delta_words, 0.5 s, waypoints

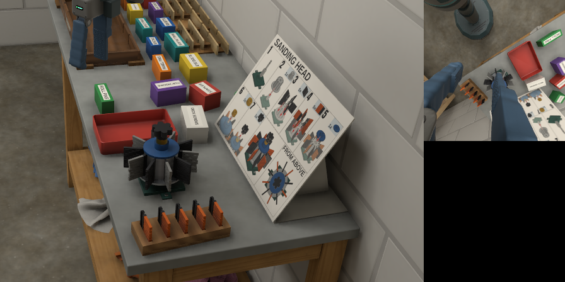R -188 668 1310, 0 100 0, 51 0 86, 60. Camera 993, 5 55 83, 100 -8 0

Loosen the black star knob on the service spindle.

R right 92 down 38 near 16 cw 57 tipright 1
